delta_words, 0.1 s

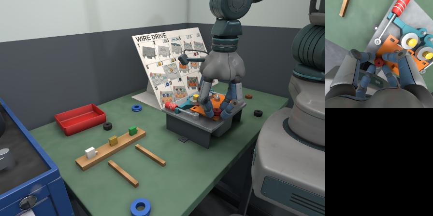R 147 255 492, 0 100 0, 82 0 57, 33, tips 0 -26 157, 26 0 158, 0 26 157, -26 0 158. Base. Camera 364, -1 45 89, 100 1 0

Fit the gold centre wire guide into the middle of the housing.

R up 7 tipaway 0 open 1t500501500i500500500m500500500r501500500
